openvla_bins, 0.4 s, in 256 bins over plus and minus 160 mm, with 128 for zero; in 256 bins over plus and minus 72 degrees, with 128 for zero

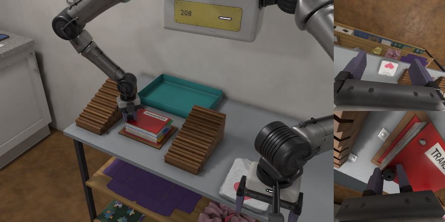R -168 26 1464, 0 82 58, 94 -19 27, 32. L 206 207 674, 0 82 57, -92 -23 33, 94. Base. Camera 943, 0 -82 -57

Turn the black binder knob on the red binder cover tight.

128 128 128 128 128 128 52 128 128 128 128 128 128 255 128 128 128
